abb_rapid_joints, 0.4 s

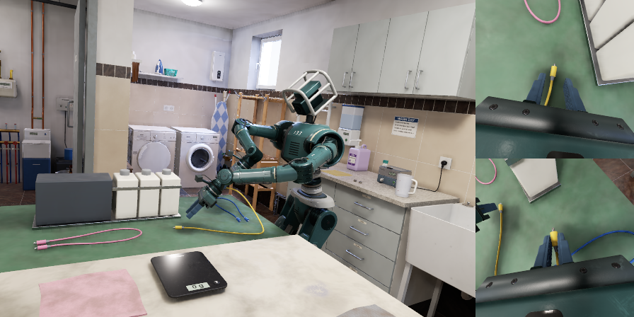R joints 97 -9 -109 84 -120 81 109, 497 106 997, 63 -10 -77, -14 -99 0, 12. L joints 74 43 -87 71 -119 42 31, 682 283 929, 64 -9 -76, -13 -99 1, 34. Torso joints 443. Base. Camera 936 1541 1405, -32 -93 -18, -95 31 10
T_ROB_R: MoveAbsJ [97.5,-9.5,-108.9,84.4,-119.9,81.4,109.1], vmax, fine, tool0;
T_ROB_R: g_MoveTo 12.3;
T_ROB_L: MoveAbsJ [73.5,42.7,-86.7,70.7,-118.5,42.0,31.4], vmax, fine, tool0;
T_ROB_L: g_MoveTo 34.4;
Set_torso [443.0];
Set_base [0.0,0.0,0.0];

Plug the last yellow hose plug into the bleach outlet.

T_ROB_R: g_MoveTo 0.4;
T_ROB_L: MoveAbsJ [70.1,34.2,-86.3,55.2,-115.1,36.1,24.6], vmax, fine, tool0;
